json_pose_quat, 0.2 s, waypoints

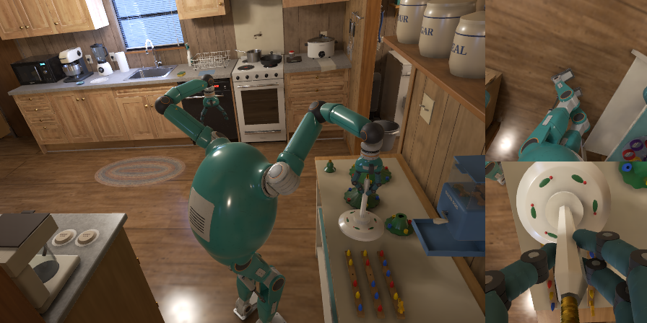R 257 -463 262, 0 0 -100, 70 -71 0, 4, tips 0 -12 145, 12 13 147, -12 6 146. L 238 524 270, 0 0 -100, 89 -46 0, 126, tips 0 75 145, 12 -74 147, -12 -74 147. Base. Camera -594 -951 1000, 47 71 -53, 78 -61 -12
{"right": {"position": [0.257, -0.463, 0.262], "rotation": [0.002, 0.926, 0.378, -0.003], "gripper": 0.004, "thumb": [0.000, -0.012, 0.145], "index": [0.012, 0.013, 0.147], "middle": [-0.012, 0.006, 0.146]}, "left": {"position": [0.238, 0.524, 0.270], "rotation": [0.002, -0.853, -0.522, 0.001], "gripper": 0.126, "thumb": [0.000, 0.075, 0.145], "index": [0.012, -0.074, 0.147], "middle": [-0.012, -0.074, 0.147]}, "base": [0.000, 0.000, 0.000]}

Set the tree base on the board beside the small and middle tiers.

{"right": {"position": [0.283, -0.432, 0.245], "rotation": [-0.002, 0.926, 0.378, 0.000], "gripper": 0.000, "thumb": [0.000, 0.015, 0.129], "index": [0.012, -0.009, 0.135], "middle": [-0.012, -0.014, 0.135]}, "left": {"position": [0.237, 0.525, 0.270], "rotation": [0.001, -0.853, -0.522, 0.001]}}
